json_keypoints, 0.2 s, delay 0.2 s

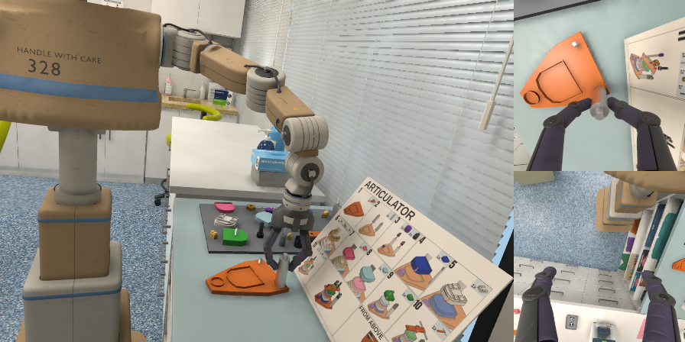R 285 -197 424, 0 0 -100, 0 100 0, 126, tips 0 -74 146, 0 74 147. L 461 464 67, 0 -1 -100, 25 97 -1, 19, tips 0 18 145, 0 -17 146. Base. Camera 1106 102 509, -88 36 -30, 33 93 15
{"right": {"points": [285.1, -196.6, 544.2, 284.8, -269.7, 424.2, 284.9, -123.6, 424.2], "thumb": [0.0, -74.4, 146.1], "index": [0.0, 73.6, 146.7]}, "left": {"points": [461.3, 464.6, 186.8, 465.7, 482.5, 66.7, 456.1, 444.9, 67.0], "thumb": [0.0, 18.4, 145.4], "index": [0.0, -17.0, 146.1]}, "base": [0.0, 0.0, 0.000]}

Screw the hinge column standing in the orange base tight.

{"right": {"points": [285.4, -196.7, 544.1, 285.2, -269.7, 424.1, 285.3, -123.6, 424.2]}, "left": {"points": [461.5, 463.2, 185.8, 471.6, 467.7, 65.8, 450.0, 458.6, 65.9], "thumb": [0.0, -6.7, 133.4], "index": [0.0, 18.5, 126.0]}}
